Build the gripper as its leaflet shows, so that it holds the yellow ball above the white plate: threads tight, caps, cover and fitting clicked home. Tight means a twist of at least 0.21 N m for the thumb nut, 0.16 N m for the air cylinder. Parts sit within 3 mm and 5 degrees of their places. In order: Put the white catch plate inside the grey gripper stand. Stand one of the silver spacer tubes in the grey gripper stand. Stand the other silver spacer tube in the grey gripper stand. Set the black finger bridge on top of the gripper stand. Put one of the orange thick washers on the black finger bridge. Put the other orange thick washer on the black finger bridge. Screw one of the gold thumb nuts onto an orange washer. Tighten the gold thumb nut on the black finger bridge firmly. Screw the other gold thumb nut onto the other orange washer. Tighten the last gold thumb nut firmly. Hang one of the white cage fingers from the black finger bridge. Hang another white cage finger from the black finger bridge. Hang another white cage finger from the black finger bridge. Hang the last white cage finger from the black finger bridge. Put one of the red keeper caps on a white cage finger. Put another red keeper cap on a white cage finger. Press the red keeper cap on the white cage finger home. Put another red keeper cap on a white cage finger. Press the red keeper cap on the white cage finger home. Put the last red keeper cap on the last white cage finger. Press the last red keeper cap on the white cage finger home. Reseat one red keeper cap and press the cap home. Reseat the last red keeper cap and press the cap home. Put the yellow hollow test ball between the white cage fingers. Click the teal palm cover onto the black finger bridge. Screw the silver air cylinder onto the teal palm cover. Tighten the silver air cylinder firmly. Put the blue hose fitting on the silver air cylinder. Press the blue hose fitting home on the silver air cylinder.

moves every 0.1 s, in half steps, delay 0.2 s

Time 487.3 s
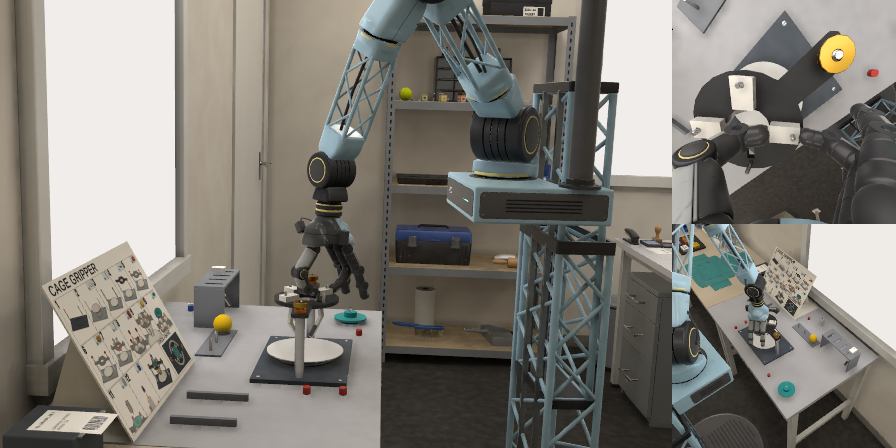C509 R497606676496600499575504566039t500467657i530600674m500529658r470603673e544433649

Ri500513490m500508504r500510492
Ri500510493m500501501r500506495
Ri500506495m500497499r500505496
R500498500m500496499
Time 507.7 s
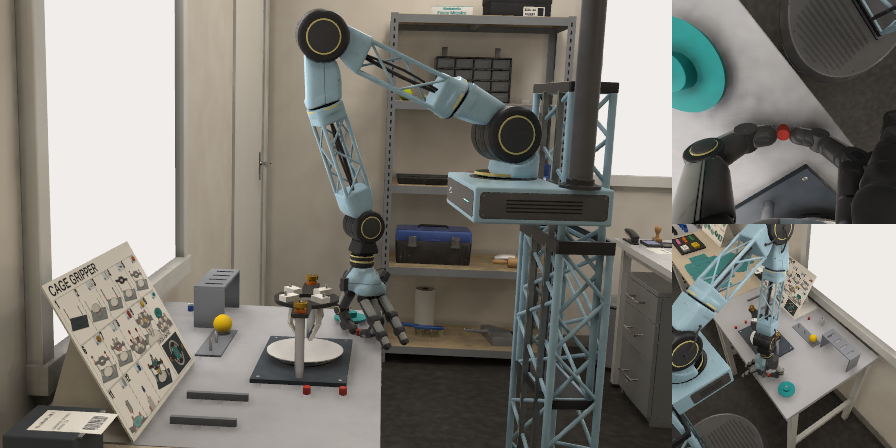C509 R520643721500600501568501426013t500480658i530624657m500516660r470625657e492462702

R490446500t500515490i500493506m500476484r500492506e533434510
R479424496t500511494i500492506m500482490r500492506e550406519
R471412489t500509496i500492506m500486493r500492506e563392529
R469408476t500510495i500492506m500483491r500492505e573392529
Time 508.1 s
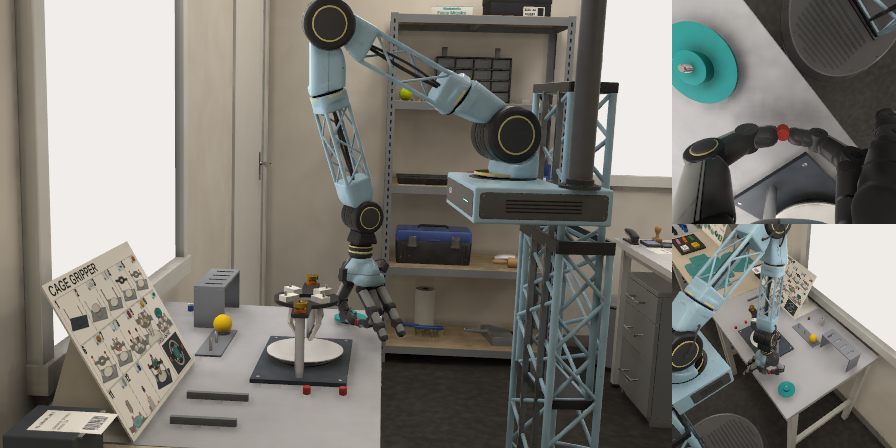C509 R517633720499600501568501426009t500481656i530617663m500514658r470616664e498450704

R465410461499502498500t500513494i500492505m500480489r500492505e580398524
R463412443t500514492i500492505m500477486r500492505e579408514
R462416428t500515492i500492505m500476485r500492505e578420506
R464424414i500492504r500492505e570436496
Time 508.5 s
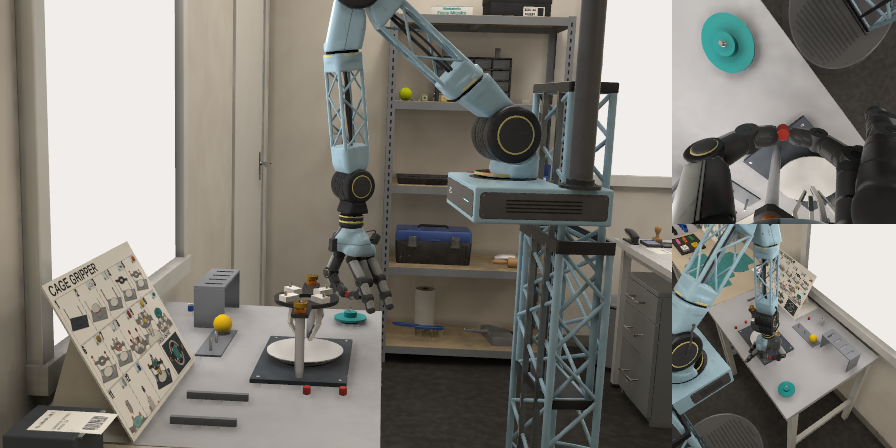C509 R510613713500600501567501426009t500482657i530607670m500514659r470607670e515428708

R467434404r500492504e560452486
R468444396e547466476
R471454394i500495502r500496502e535478470
R477472409
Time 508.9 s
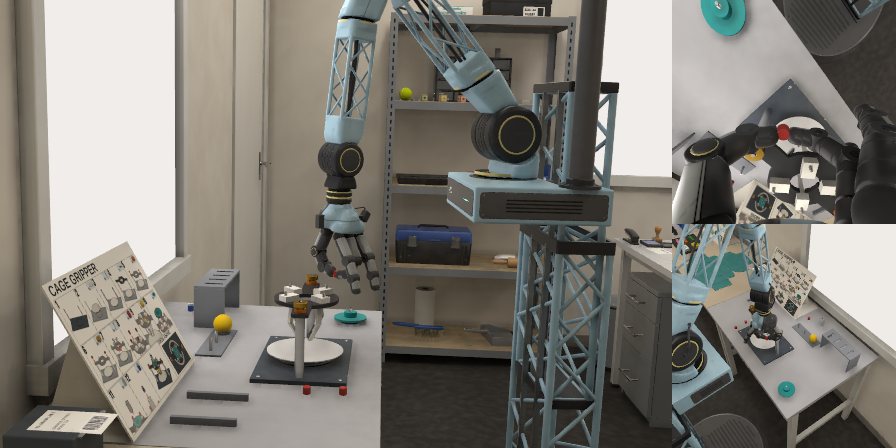C509 R502598693500600501567501426008t500482657i530599674m500514659r470597675e528417704

R485492431t500514492m500477485r500497501
R491502462t500512493i500498501m500479487
Rt500509496i500496502m500484491r500496501
R500500500t500506497m500489494
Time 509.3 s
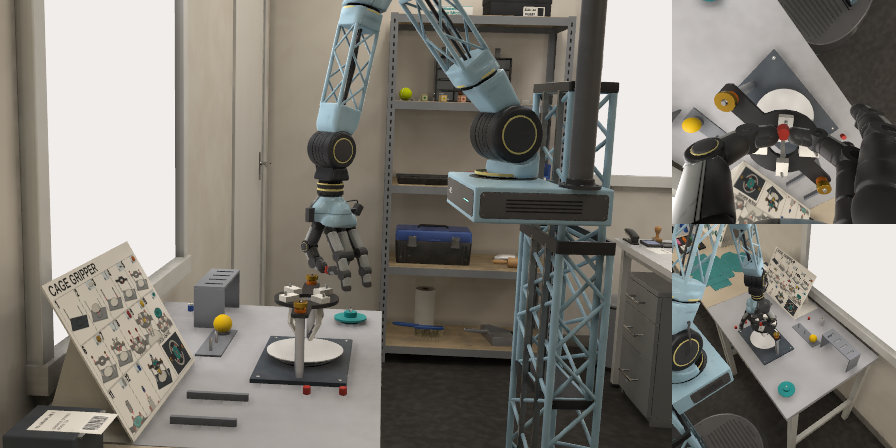C509 R499595678500600501567501426009t500482657i530595676m500514659r470594677e531416698

Ri500499500r500499500
R500502500t500506497r500502500
R500514500i500502499
R500532500
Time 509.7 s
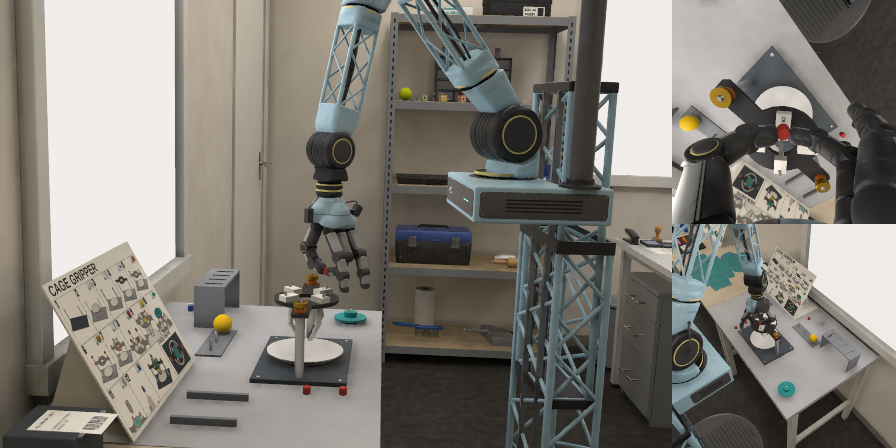C509 R499595677500600501567500426009t500482657i530592677m500514659r470592677e531416698

R500536500
R502526499
R503512500i500501500r500500499
R501504502
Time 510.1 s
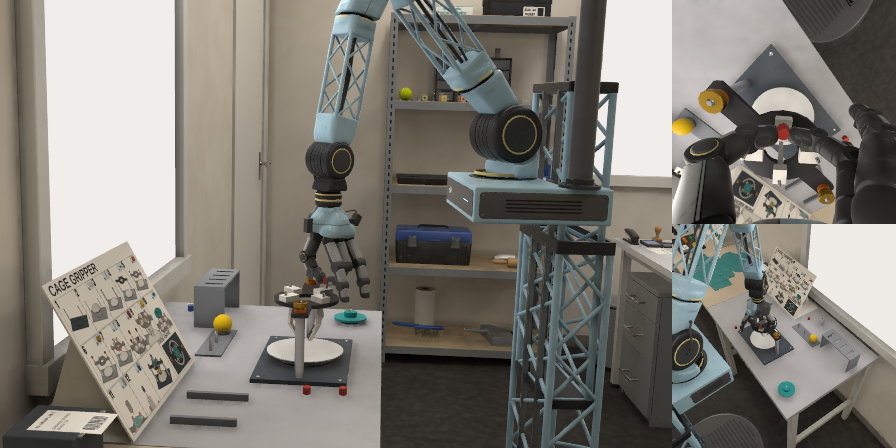C509 R499602677500600501567500426009t500481657i530594677m500514659r470594677e526421695

Rr500501499
hold
Rt500505498m500491495
R500502500t500502499m500496498
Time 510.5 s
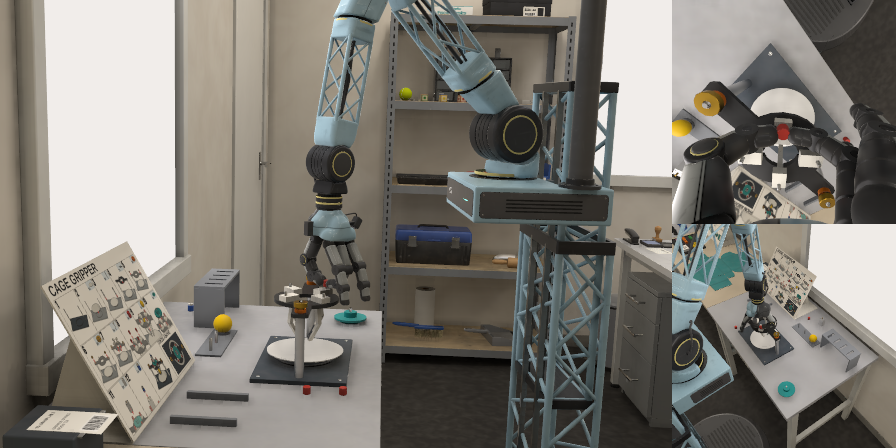C509 R499602677500600500567500426009t500481657i530595676m500514659r470594676e526421695

R500506500t500499500m500499500r500499500
Rm500501500
hold
Rt500499500m500501500
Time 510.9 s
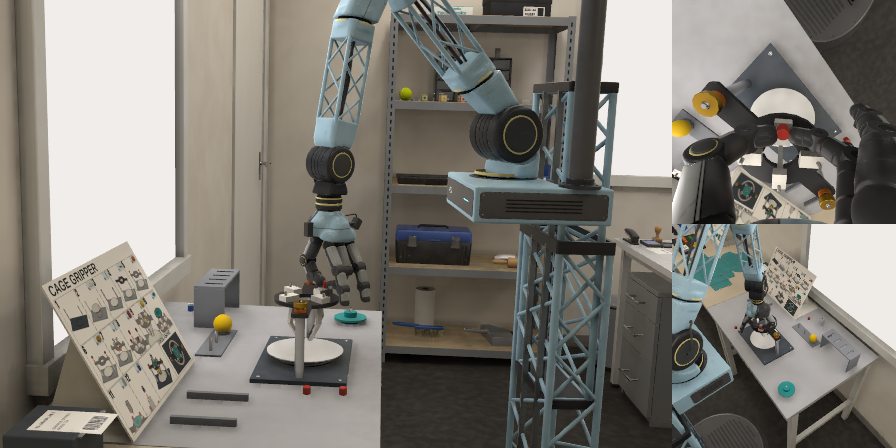C509 R499603677500600500567500426012t500480657i530595676m500515659r470593676e525422694

Rt500498500i500502499m500502500r500503499
R500500500t500493500i500509496m500507500r500509496
R501496502t500491500i500517491m500510500r500519490
R500488500t500494500i500520487m500507500r500518490
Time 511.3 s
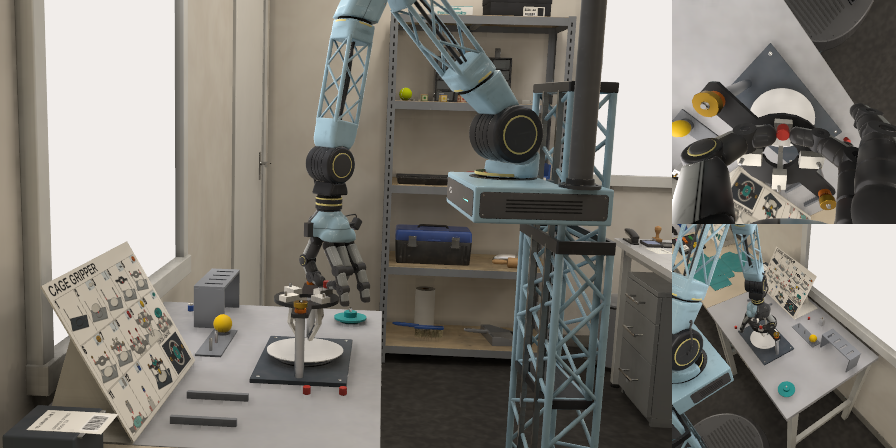C509 R499603677500600501567500426017t500477657i530598675m500518659r470596675e525422694

R500482500t500498501i500518487r500515490
R496480505i500513490r500512491
R491480512i500508494r500510492
R485486519t500501500i500504497
